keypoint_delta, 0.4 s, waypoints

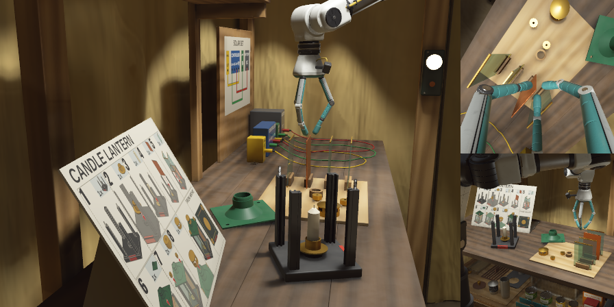R 213 222 1286, 2 100 -1, -99 3 10, 20, tips 0 -17 200, 14 8 199, -14 8 199. Camera 402, 0 22 98, 100 0 0

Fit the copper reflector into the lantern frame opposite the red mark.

R507504558504499494498500510t500500500i500500500m500500500
